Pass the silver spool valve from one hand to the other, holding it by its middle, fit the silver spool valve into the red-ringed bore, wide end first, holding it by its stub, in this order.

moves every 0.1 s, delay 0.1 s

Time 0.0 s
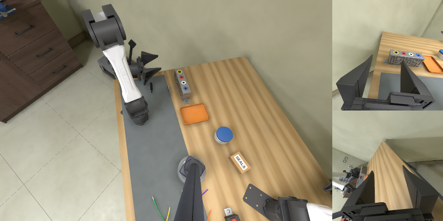C562 R646628276484526595577564495075 L493630383596521521520505402075

hold
R498498502499497497500 L503499498500503502500
R495495506498493493500 L508497494500508505497
R492492510497488488500 L514496488500513508500
R488489515496483483497 L520495481501519513500
R485488518496480479500 L522495475502523516500
R482488518496479478500 L522496472502524517496
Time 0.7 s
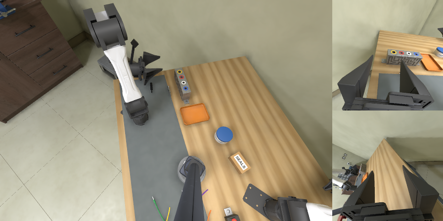C562 R645627279478529593582557502072 L497629381596526511510507401072

R480490517496478478500 L520499470502524518500
R481493516496478477497 L517502469501524519500
R482495515497479476500 L514503470502523519500
R483497514497479475500 L511504470503522520496
R483499514498479474500 L508506471504522520500
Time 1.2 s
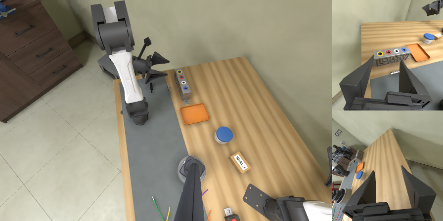C562 R639624285465537586590540519069 L504629372591541489484511402068

R484501513499479473500 L506507472506521521500
R485502513500478473500 L503509474508521522500
R485502512500478474496 L501511477510520522496
R485503512501478474500 L499513478511520522500
R485503511501478473500 L496515479511520523500
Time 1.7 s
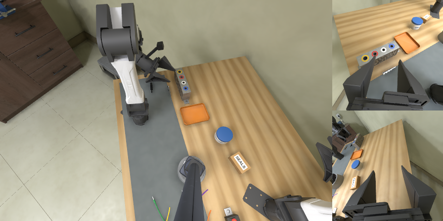C562 R632624290456546577590520540065 L508631362576559472457511410060

R485504511502478473500 L494517479512519523500
R486504512503478472500 L491518478512519523495
R487505512503478472500 L489518480513518523500
R488505512504478473496 L488518482514517523500
R489505512504478473500 L487518485515516523500
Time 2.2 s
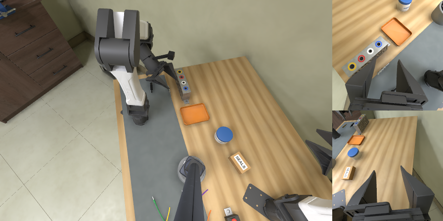C562 R625625295450557565578497563065 L508634353551579465433510426055

R490505512505478473500 L485517489517515522496
R490505512506478473500 L485516493518515521500
R491505512507478473500 L484515497520514521497
R491504512507478473500 L485513500521513520500
R492504513508478473496 L485512503522512519500
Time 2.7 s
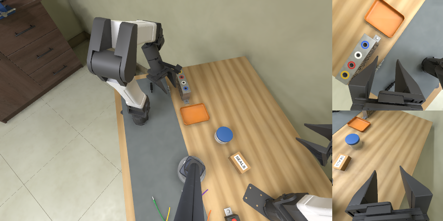C562 R619627299449565556560480578061 L506638348529592472419507441048

R493503514508478473500 L485510506523511518500
R493502514509478473497 L486509509524510517495
R493502515509478474500 L487507511525509515500
R493502516510478474500 L489505513527509514500
R494501517511478475500 L491502516528508512500
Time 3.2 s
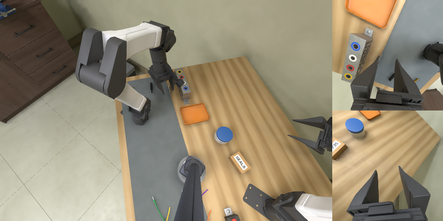C562 R614629303451572549533463587056 L503640349509599493410505458043

R495501518512479475497 L493500518529507510495
R495499519512479475500 L496498521529506508500
R495498520513479474500 L497497522530504507497
R494497521514479475500 L500497524530504505500
R494495522515479475497 L503497525531503503500
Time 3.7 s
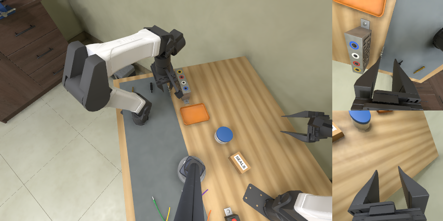C562 R608631308456578544499451587053 L502638353501597526404508473035

R494495523515479475500 L503501525528502501500
R493494525515479475500 L503507523523501501500
R492492526516479476500 L502512520517500501500
R491490527517479476500 L502514516510500501500
R492489526517481478500 L502512512
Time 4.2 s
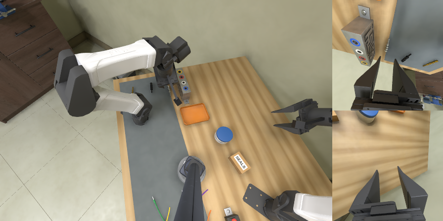C562 R602631314462582544467444576050 L503640358501587549403512481035

R493488524516483480497 L502508508
R497488521515487483500
R500488518512491486500
hold
R505489511508497492500
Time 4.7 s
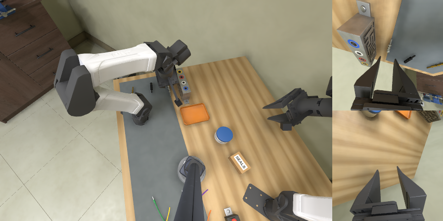C562 R597631319467582547446443562047 L504642359502586552403514481035

hold
hold
hold
L497505503501500502497
L501510508503500501500
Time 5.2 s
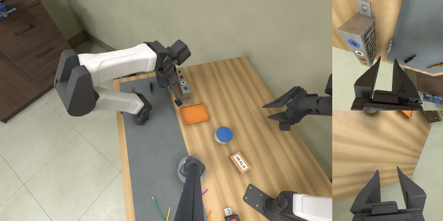C562 R598631320468582547444443560047 L504642360502586552403514481035

L505517513504499499496
L504528514504499500500
L500535513
L497535510503498501500
L495530508503499502500
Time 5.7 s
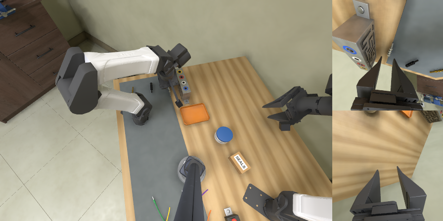C562 R598631320468582548444443560047 L504649361501585552403514480029

L496522506503499501500
L498514506503499501497
L498511506
R503490507
hold
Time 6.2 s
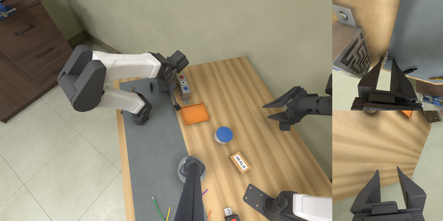C562 R598631320468582548444443560047 L503654361500586552403512480026

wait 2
L505497512506499497500
L509488515508499495500
L507496511505500496500
L504507506502500497500
L501512503500500499500
L497515500
L496515497
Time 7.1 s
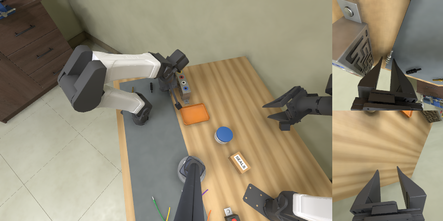C562 R598631320468582548444443560047 L505654363502584554403516480026

hold
hold
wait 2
L496513498498501501474
hold
L497513498
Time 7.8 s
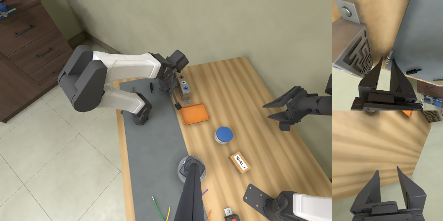C562 R598631320468582548444443560047 L503654363500584554403513480013

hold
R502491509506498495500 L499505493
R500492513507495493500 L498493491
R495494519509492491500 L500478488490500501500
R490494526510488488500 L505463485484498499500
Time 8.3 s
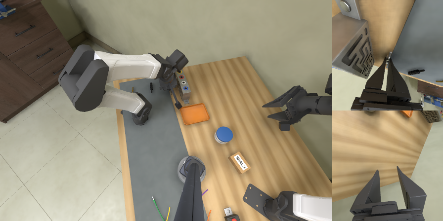C562 R597631321468582548442443558047 L505654364502584554403515481008

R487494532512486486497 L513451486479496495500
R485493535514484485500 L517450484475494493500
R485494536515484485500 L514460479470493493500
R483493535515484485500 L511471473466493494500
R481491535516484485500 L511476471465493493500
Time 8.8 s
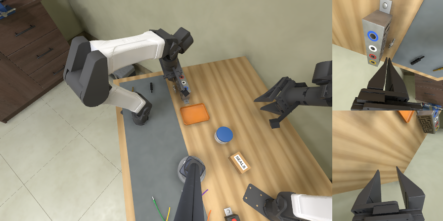C562 R590629329469580552426446539044 L511637363507593536406518472000

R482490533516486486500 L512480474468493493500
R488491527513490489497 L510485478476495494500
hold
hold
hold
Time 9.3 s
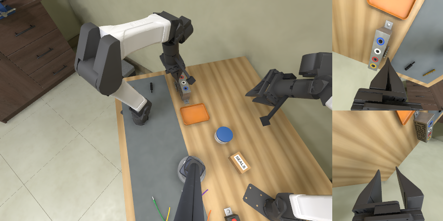C562 R584627334470576557417449524041 L513633358510599514408515464000

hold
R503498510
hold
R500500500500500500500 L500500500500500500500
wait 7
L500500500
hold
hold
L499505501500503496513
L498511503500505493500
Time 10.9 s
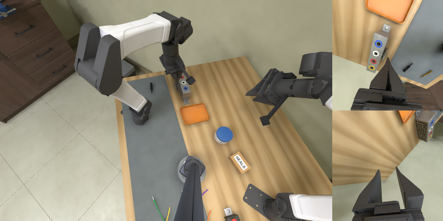C562 R584627335471576558417450524041 L513633356510599511408514464002

L497518505501508490500
L496522506502511487500
L499524508504514485500
L502525510506515484500
L505531510507515485500
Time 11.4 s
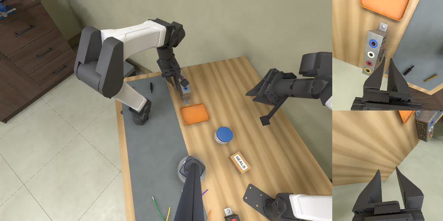C562 R584627335471576558417450524041 L510639357517598509407519467013

L508537509506513487500
L510535508506510491500
L511529508505506494500
L511520508
L510512507504502497500
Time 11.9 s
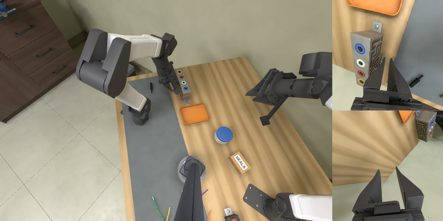C562 R584627335471576558417450524041 L510651359527596510407529478013

L508508505
hold
hold
hold
hold
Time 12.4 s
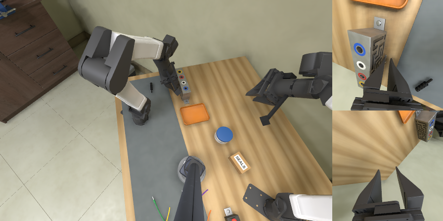C562 R584627335471576558417450524041 L512653361530595514407532481013

L500505496
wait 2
L502506497
L504507498499500499500
L505509498
L506510497
hold
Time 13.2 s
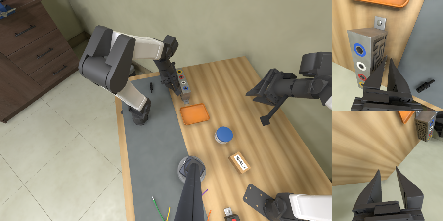C562 R584627335471576558417450524041 L513654362530594514407532481013

L504508496
L503507497
hold
hold
hold
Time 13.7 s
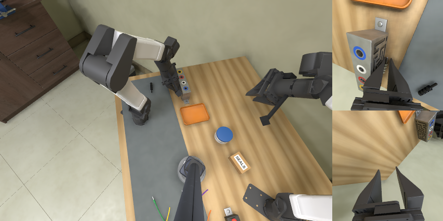C562 R584627335471576558417450524041 L514655362531594514408533481013

hold
L501506497
L502508497499500500500
L502510497
L501511496498500500500
L501511496
L501511496
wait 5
L501511496498500500497
L501511496498500500496
hold
hold
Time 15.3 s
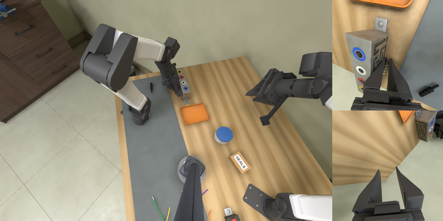C562 R584627335471576558417450524041 L514655362531594514408533481013

hold
L503510496498500499497
hold
hold
hold
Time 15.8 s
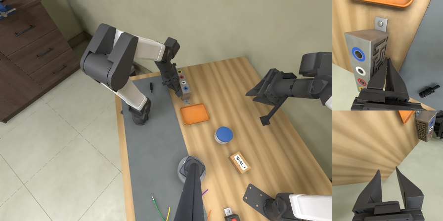C562 R584627335471576558417450524041 L515656362531594515408533481004

hold
L494501495498501502500
L488493495499503504500
L479487498500503508500
L470482501501503512500
L468482505501503515500
L469486507501504517500
L471492505499505518500
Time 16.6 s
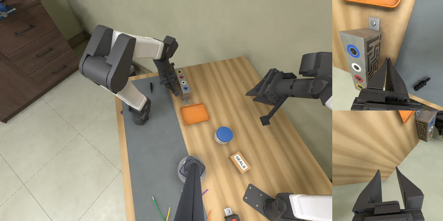C562 R584627335471576558417450524041 L509653361525596513405527482004

L472496502498506518500
L473499503497506518500
L474500506498506517500
L476502507498506515500
L478506507499505513500
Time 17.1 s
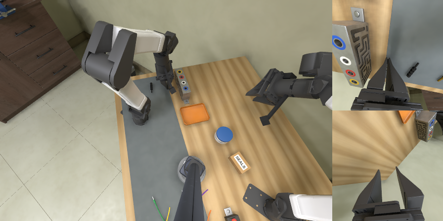C562 R584627335471576558417450524041 L502652363509599511401510487004

L481512504499504511500
L485515501499503508500
L488515500
L491514499
hold
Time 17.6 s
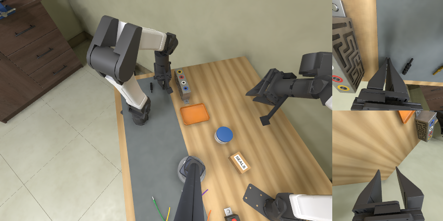C562 R584627335471576558417450524041 L497655363499600509400500491004

L494508500500500502500
hold
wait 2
L494507499499500503521
L493505500500500503522
L496497506504501503500
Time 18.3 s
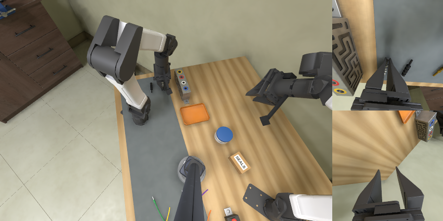C562 R584627335471576558417450524041 L497655363499600509400499491019

L497487512509502504500
L497487516515501504500
L497488518520499504500
L498490519523498503500
L499494518524498502500
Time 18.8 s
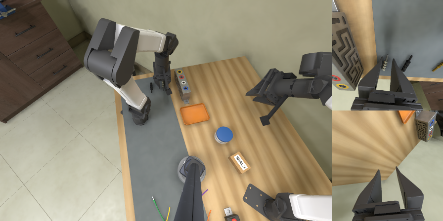C562 R584627335471576558417450524041 L497653366497598518400499492026

L497499515524497502500
L498499516524497502500
L500500516524497500500
L501501515522497499500
L500505511518497499500
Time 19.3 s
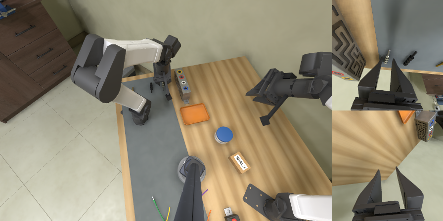C562 R584627335471576558417450524041 L497652369496591541400500492026

L499508507
L498510505507498501500
L497511503504498502500
hold
hold
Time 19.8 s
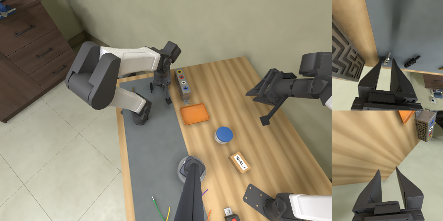C562 R584627335471576558417450524041 L496654370496586550400500492026

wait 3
L499495507503499500500
L500486511505500500500
L500493508503501500500
L500503503500502500500
L500507502
L500508501499501500500
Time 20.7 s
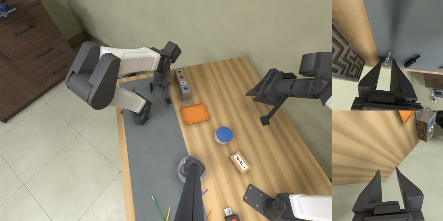C562 R584627335471576558417450524041 L496654371496586551400500492026

hold
hold
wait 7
L499508498498501500496
hold
L499508498498501500496
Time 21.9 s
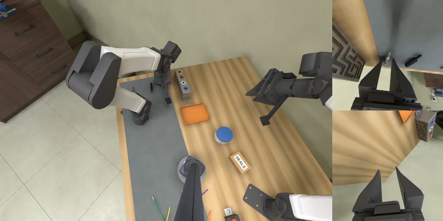C562 R584627335471576558417450524041 L496654371495586551400499492022

L500507499498501499496
hold
L500507498498501499496
hold
L501507498499500499496
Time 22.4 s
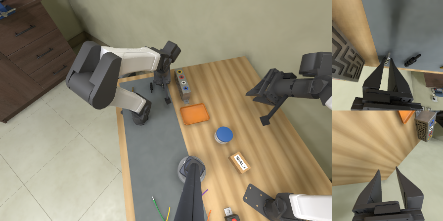C562 R584627335471576558417450524041 L496654371496586551400499493014

hold
L501508498499500500497
hold
hold
hold
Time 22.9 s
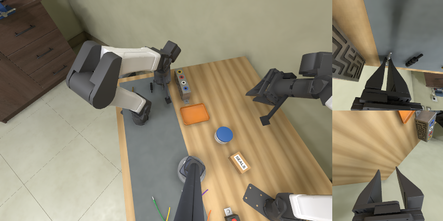C562 R584627335471576558417450524041 L496654372496585552400500493009

L498508495497500500497
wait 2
L499495495497500500500
L501481497497499499500
L504461497496499497500
L509440498495498495500
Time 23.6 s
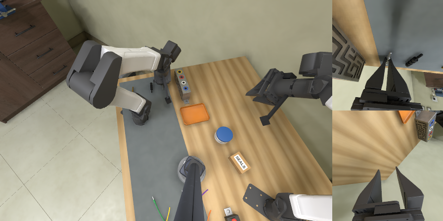C562 R584627335471576558417450524041 L496653371495587550400499493009

L514426498493497491500
L515426492488496490500
L514445481480495490500
R499500501 L514466472473494491500
R496499507503497497500 L516487468468494491500
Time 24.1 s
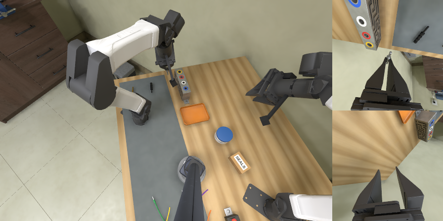C562 R584627335471576558417450524041 L503627374505589546401511489009

R492497514506495494500 L519497466467493490500
R485495519509491491500 L522498470468491488500
R478492525513488489497 L525496475471490486500
R474489529515487488500 L527495479472489485500
R473487531517486488500 L528495483473488485500
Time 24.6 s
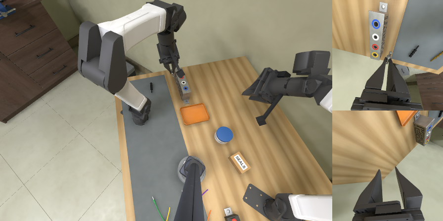C562 R578626337470575559412454513038 L509628366512598515404515477009

R472485531518487487500 L529495485473487485500
R470483530518487487500 L530494487473487485500
R468483529519487487500 L530493489474486485500
R467482528519487488497 L530492491474486485500
R466481527519487489500 L529491494475485486500
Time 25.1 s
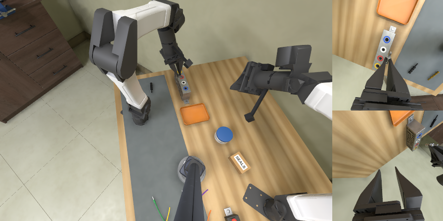C562 R566622343467568566407464491035 L516629362525596489410518460009

R464480526519487489500 L529490496475485486500
R461478525520488489500 L529490499475484486500
R458477524521488490500 L528489501475484486500
R456476523521488490500 L527488503474484486500
R454476522521488491497 L527487505474483487500
